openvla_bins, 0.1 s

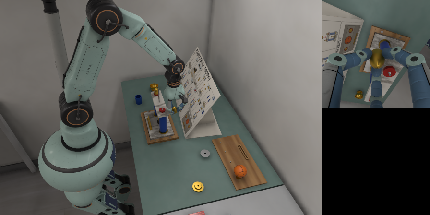R 64 9 1177, 5 75 66, -100 4 4, 20, tips 0 -16 146, 16 10 146, -16 10 146. Base. Camera 1010, -4 -75 -66

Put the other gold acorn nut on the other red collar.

117 121 132 128 118 118 8 128 128 128 128 128 128 128 128 128 128 128 128
